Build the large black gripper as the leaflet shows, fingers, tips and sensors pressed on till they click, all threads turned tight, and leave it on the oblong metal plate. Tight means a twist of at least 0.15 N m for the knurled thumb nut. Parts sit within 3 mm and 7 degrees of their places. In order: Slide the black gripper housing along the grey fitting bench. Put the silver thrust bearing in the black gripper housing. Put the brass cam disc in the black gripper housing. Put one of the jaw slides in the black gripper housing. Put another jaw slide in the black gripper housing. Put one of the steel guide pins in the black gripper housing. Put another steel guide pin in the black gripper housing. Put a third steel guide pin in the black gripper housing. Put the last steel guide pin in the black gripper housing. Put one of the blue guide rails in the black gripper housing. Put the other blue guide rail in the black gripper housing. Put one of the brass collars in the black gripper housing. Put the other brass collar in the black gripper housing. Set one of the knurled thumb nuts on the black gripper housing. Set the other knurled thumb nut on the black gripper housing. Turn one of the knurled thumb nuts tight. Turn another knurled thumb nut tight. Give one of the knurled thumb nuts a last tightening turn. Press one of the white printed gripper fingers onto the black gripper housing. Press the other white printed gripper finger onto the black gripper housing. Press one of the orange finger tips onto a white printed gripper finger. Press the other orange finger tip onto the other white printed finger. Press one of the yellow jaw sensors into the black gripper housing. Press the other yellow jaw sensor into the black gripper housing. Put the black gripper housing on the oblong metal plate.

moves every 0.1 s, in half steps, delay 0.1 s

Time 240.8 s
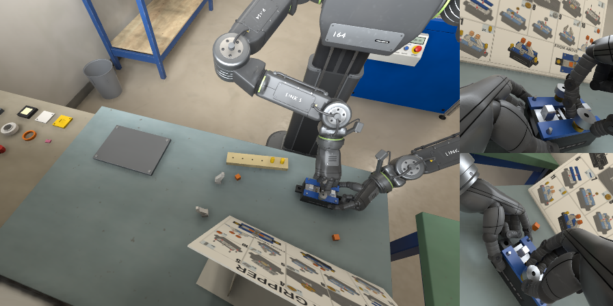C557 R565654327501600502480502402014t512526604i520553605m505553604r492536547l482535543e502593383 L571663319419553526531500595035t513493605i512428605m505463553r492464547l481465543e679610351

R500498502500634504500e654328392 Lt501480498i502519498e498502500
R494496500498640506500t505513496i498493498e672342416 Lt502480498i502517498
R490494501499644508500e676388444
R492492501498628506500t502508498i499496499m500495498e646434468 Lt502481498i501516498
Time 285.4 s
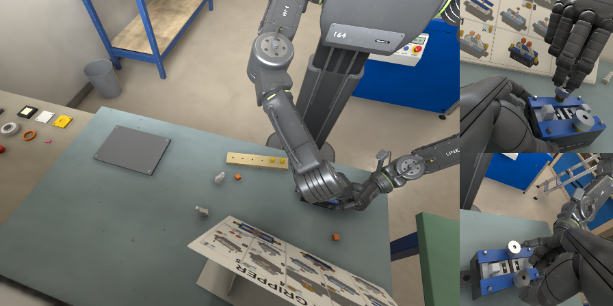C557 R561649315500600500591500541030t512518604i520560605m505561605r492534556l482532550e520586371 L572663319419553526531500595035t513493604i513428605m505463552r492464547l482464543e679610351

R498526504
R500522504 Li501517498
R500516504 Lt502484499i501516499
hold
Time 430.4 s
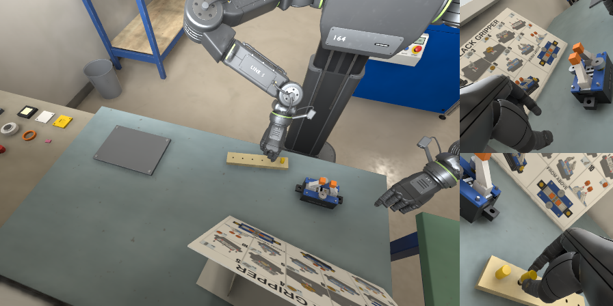C557 R532657349500600500462500407003t513527604i513548606m506537553r492535548l482534543e482577402 L595644307479597493587522544013t512479605i513442606m505464562r491466556l482467550e681564341

R556494427498494502500
R567498414e562506419
R568500416498494500500e564506425
R558500427498494500500e559506437
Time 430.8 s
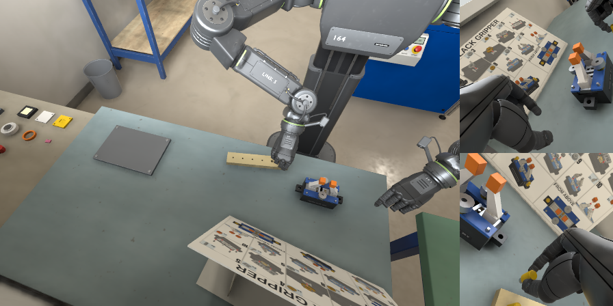C557 R541656337499600500465499406003t513527604i513548606m506537553r492536547l482535543e491577390 L595644307479597493587522544013t512479605i513442606m505464562r491466556l482467550e681564341

R546502444496494500500e547506454
R533502459
R518500476498496500500
hold
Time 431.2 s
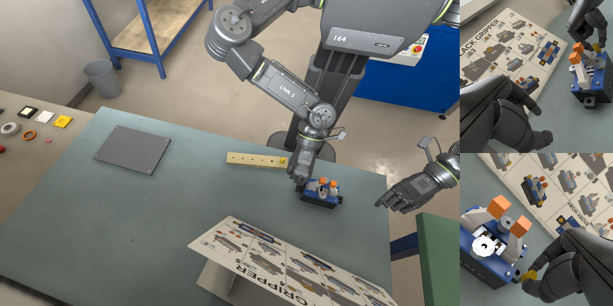C557 R549656327499600499468498405003t513527604i513548606m506537553r492536547l482535543e498578383 L595644307479597493587522544013t512479605i513442606m505464562r491466556l482467550e682564341

hold
hold
R500500502498500500500
hold
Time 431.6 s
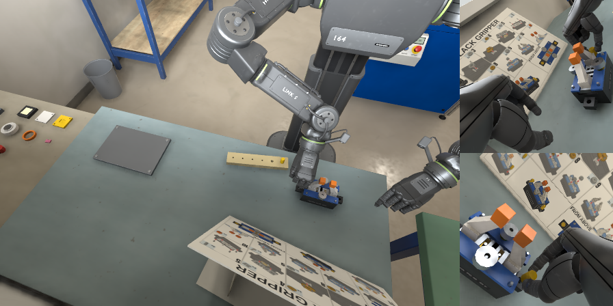C557 R549656326499600498469498405003t513527604i513548606m506537553r492536547l482535543e498578383 L595644307479597493587522544013t512479605i513442606m505464562r491466556l482467550e681564341

hold
hold
R500498502500500498500
R498498500502500498500
hold
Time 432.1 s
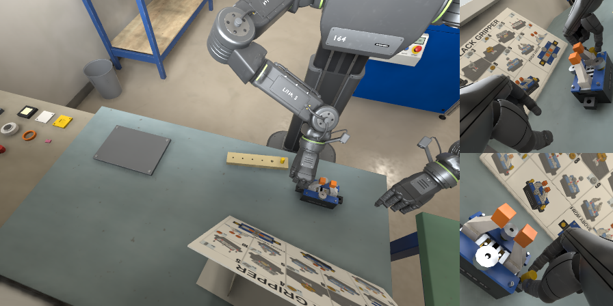C557 R549657326499600498469498405003t513527604i513548606m506537553r492536547l482535543e498578383 L595644307479597493587522544013t512479605i513442606m505464562r491466556l482467550e681564341

R496500498504500500500
R498502500
R498506500
R500508502
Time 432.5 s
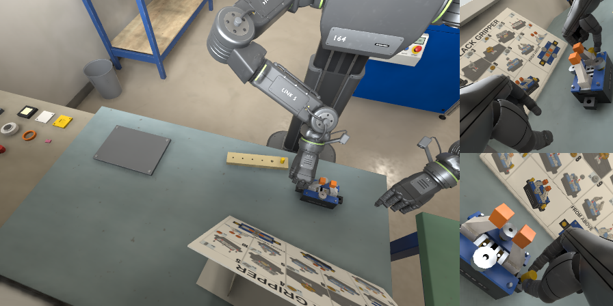C557 R549657326499600500468500405003t513527604i513548606m506537553r492536547l482535543e498578383 L595644307479597493587522544013t512479605i513442606m505464562r491466556l482467550e681564341

R500508502
R500508502
R500506502
hold
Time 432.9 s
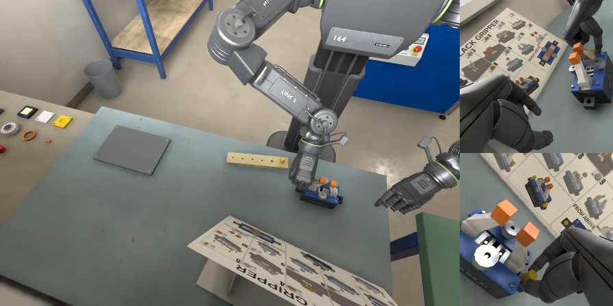C557 R549659326499600500469500405003t513527604i513548606m506537553r492536547l482535543e499579383 L595644307479597493587522544013t512479605i513442606m505464562r491466556l482467550e681564341

hold
hold
R500504504t502512496i502489496
R500508504t502519494i503483493l500500501
R498510502t503521492i504480491
